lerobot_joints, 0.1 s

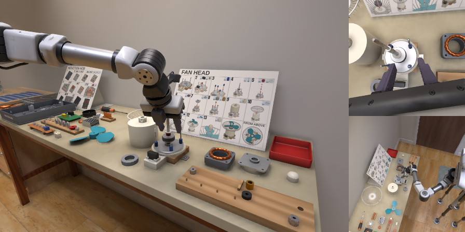R joints -55 97 98 121 119 75 -85, 766 -7 917, 49 11 -86, 22 -97 0, 47. Torso joints 655. Base. Camera 314 -320 1140, 79 52 -32, 54 -84 -3
{"j1.pos": -55.2, "j2.pos": 97.1, "j3.pos": 98.0, "j4.pos": 120.6, "j5.pos": 118.5, "j6.pos": 74.6, "j7.pos": -84.8, "grip.pos": 43, "t1.pos": 654.8, "forward.pos": 0.0, "left.pos": 0.0, "turn_left.pos": 0.0}

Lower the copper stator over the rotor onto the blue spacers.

{"j1.pos": -49.2, "j2.pos": 96.2, "j3.pos": 98.4, "j4.pos": 117.7, "j5.pos": 119.0, "j6.pos": 80.7, "j7.pos": -95.2, "grip.pos": 46, "t1.pos": 654.8, "forward.pos": 0.1, "left.pos": -0.1, "turn_left.pos": 0.0}
